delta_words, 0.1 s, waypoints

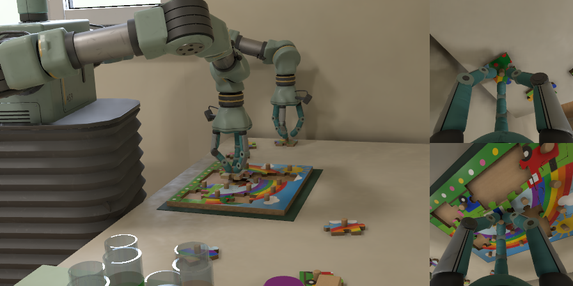R 26 388 1309, -1 100 -1, 99 1 14, 7, tips 0 -11 146, 9 5 146, -11 6 146. L 202 404 1699, 0 100 0, -38 0 -93, 21, tips 0 18 146, 16 -9 146, -16 -9 146. Base. Camera 439, -1 24 97, 100 5 0

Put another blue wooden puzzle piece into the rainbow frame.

R down 12 tipnear 1 ccw 2 close 7t500508496i489494493m511495494 L down 14 close 13t500493500i495503500m507503500 B500500500
